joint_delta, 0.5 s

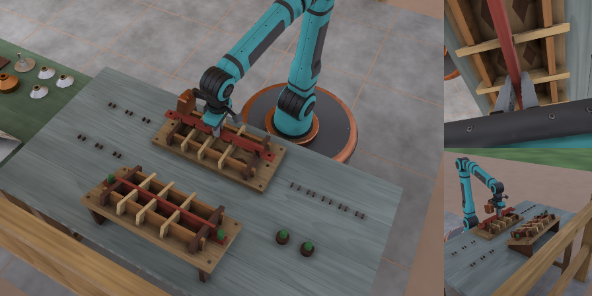R joints -4 -6 111 0 75 77, 584 34 99, 0 0 -100, 96 29 0, 11. Camera 1168 652 1175, -41 -42 -81, -71 70 0

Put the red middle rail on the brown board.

R501501509500490499489
